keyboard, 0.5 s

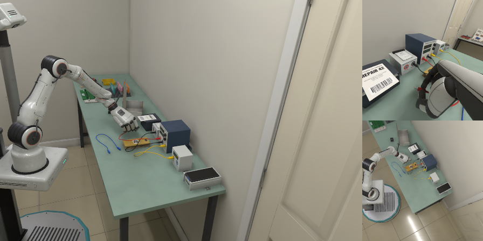R -234 920 1673, 29 91 30, 75 -2 -66, 0, tips 25 53 154, 26 77 156, 9 64 89, -14 60 81, -29 54 77. Base. Camera 962, 4 44 90, 100 -9 0

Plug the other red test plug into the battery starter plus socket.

> d36 s7 k1 e17 l1
